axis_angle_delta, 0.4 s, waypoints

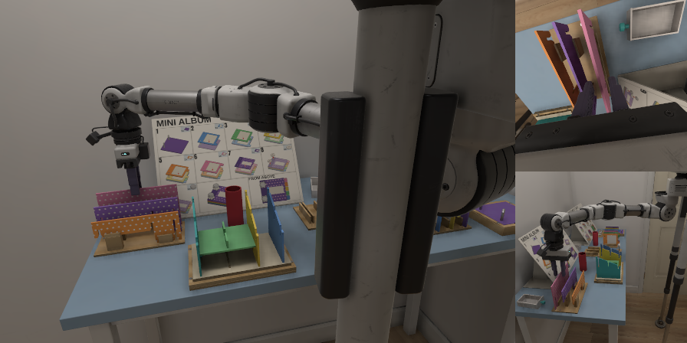R 670 538 127, 0 1 -100, 99 14 0, 26. Base. Camera -127 257 443, 94 -4 -34, -6 -100 -5

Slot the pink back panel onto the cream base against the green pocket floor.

position: 0.0 0.0 -2.1; rotation: 0.74 -0.46 0.50 0.1
base: 0.0 0.0 0.0
